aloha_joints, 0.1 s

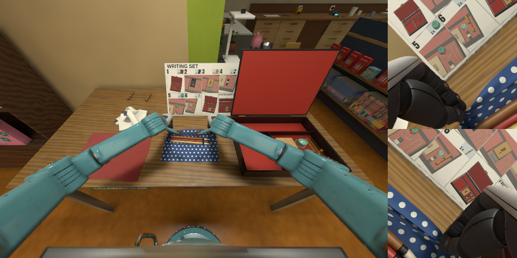R joints 56 22 -67 91 12 -73 65, 583 -85 856, 15 0 -99, 99 -1 15, 0, tips 11 40 125, 18 45 124, 4 49 126. L joints 52 27 -60 94 13 -70 59, 586 123 858, 15 0 -99, -99 1 -15, 0, tips 13 -42 125, 21 -50 126, 4 -47 125. Torso joints 310. Base. Head 0 49. Camera 145 0 1363, 66 0 -75, 0 -100 0
[0.908, 0.464, -1.055, 1.641, 0.224, -1.224, 1.023, 0.00, 0.013, -0.042, 0.125, 0.021, -0.050, 0.126, 0.004, -0.047, 0.125, 0.980, 0.382, -1.172, 1.588, 0.209, -1.268, 1.138, 0.00, 0.011, 0.040, 0.125, 0.018, 0.045, 0.124, 0.004, 0.049, 0.126, 0.310, 0.000, 0.000, 0.000, 0.001, 0.849]

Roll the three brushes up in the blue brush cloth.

[0.901, 0.474, -1.053, 1.666, 0.210, -1.230, 1.032, 0.00, 0.016, -0.057, 0.120, 0.020, -0.039, 0.122, 0.004, -0.043, 0.123, 0.977, 0.389, -1.171, 1.612, 0.200, -1.279, 1.143, 0.00, 0.017, 0.059, 0.118, 0.019, 0.036, 0.120, 0.005, 0.041, 0.122, 0.310, 0.000, 0.000, 0.000, 0.001, 0.849]
